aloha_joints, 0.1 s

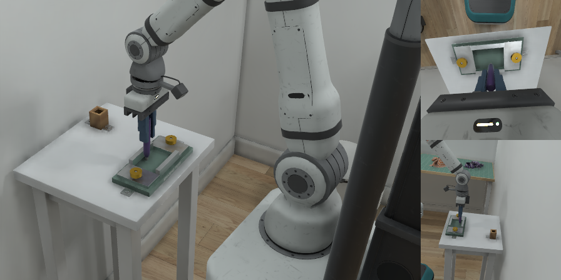R joints -1 11 126 1 42 -6, 453 6 89, 0 1 -100, -10 99 1, 15. Torso joints 404. Base. Camera -211 815 803, 43 -70 -57, -83 -55 5
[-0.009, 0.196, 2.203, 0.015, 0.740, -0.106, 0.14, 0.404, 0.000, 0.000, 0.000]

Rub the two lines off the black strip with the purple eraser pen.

[0.077, 0.213, 2.187, 0.001, 0.740, -0.181, 0.00, 0.404, 0.000, 0.000, 0.000]
